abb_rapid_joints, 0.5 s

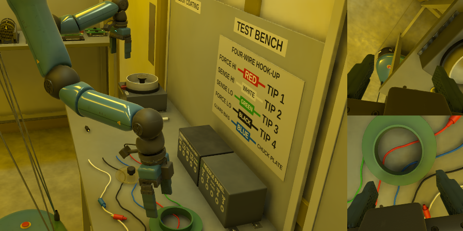R joints 73 22 70 3 -83 -18, 246 -718 73, 10 -14 -98, -82 -57 0, 94. L joints -7 31 79 0 -111 17, 606 155 197, 0 0 -100, 17 -98 0, 94. Torso joints 821. Base. Camera -222 -1379 709, 54 72 -43, 81 -58 5
T_ROB_R: MoveAbsJ [72.9,22.5,70.5,2.9,-83.4,-17.5], vmax, fine, tool0;
T_ROB_R: g_MoveTo 94.0;
T_ROB_L: MoveAbsJ [-6.5,31.2,79.3,0.2,-110.6,16.7], vmax, fine, tool0;
T_ROB_L: g_MoveTo 94.0;
Set_torso [820.8];
Set_base [0.0,0.0,0.0];

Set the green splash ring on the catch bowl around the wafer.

T_ROB_R: MoveAbsJ [71.1,31.7,51.7,2.7,-73.7,-16.1], vmax, fine, tool0;
T_ROB_L: MoveAbsJ [-6.5,31.1,79.5,0.2,-110.7,16.6], vmax, fine, tool0;
Set_base [0.1,-0.1,0.0];
